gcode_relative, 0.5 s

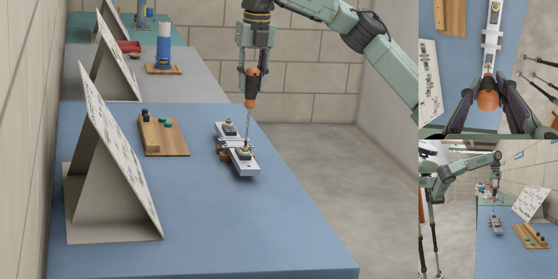R 706 -142 234, 1 0 -100, -99 -12 -1, 30. Base. Camera 1107 1438 681, -18 -92 -35, -98 17 7

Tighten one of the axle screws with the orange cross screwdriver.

G91 G1 X-2.4 Y0.2 Z6.9 A0.2 B0.0 C-35.7 S0.0
